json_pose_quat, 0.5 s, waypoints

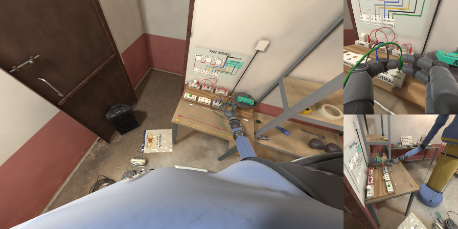R 751 -580 877, 99 -10 -10, -9 -99 6, 3, tips 0 -15 158, 15 10 160, -15 12 160. Base. Camera 121 -14 1735, 54 -4 -84, -8 -100 0
{"arm": {"position": [0.751, -0.580, 0.877], "rotation": [0.053, 0.743, -0.014, 0.667], "gripper": 0.003, "thumb": [0.000, -0.015, 0.158], "index": [0.015, 0.010, 0.160], "middle": [-0.015, 0.012, 0.160]}, "base": [0.000, 0.000, 0.000]}

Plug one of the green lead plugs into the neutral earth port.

{"arm": {"position": [0.770, -0.583, 0.870], "rotation": [0.035, 0.742, -0.022, 0.670], "gripper": 0.000, "thumb": [0.000, -0.008, 0.155], "index": [0.015, 0.006, 0.157], "middle": [-0.015, 0.005, 0.157]}, "base": [0.000, 0.000, 0.001]}
